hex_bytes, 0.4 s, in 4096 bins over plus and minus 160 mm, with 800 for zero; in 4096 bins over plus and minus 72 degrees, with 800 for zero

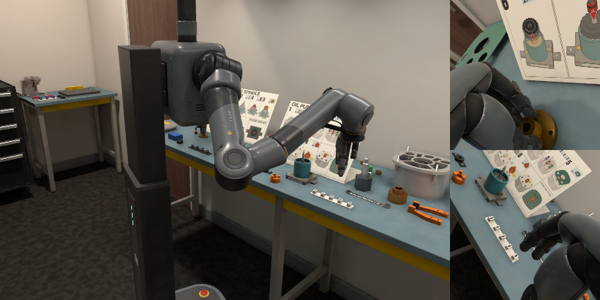R 357 402 996, 0 100 1, 32 -1 95, 72, tips 17 2 124, 28 90 125, 6 91 125, -13 40 66. L -119 596 1984, -1 100 5, 10 6 -99, 18, tips 17 -26 124, 25 -62 125, 6 -60 125, -13 -41 67. Base. Camera 1443, 0 34 94, 100 -1 0

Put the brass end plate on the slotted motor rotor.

8008008008008008004038008008008008008008008008008008008008007F97A6800800800FC780C7667D77F28417E48008367DF8018027CB800800800
